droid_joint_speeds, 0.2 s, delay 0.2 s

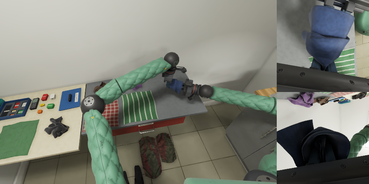R joints 74 73 -79 125 -132 -4 -148, 728 -214 943, 59 81 4, -81 59 -6, 12. L joints 99 9 -86 87 -82 96 -48, 748 -188 929, 0 0 -100, -81 59 0, 10. Torso joints 448. Base. Camera 145 148 1645, 64 -13 -75, -28 -96 -7

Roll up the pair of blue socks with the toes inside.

[0.05, 0.05, -0.07, 0.02, -0.02, -0.04, 0.03, 0.89, 0.00, 0.00, 0.00, 0.00, 0.00, 0.00, 0.00, 0.94, 0.000, 0.000, 0.000, 0.00]
